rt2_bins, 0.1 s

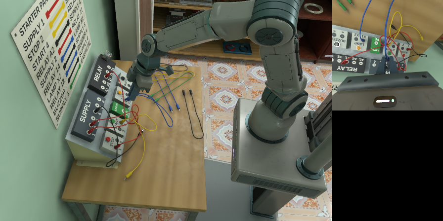R 577 52 1008, 33 17 -93, -46 89 0, 10. Base. Camera 366 653 1692, 9 -63 -77, -98 -20 6

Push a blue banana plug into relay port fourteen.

0 137 113 131 124 136 123 255 128 128 128
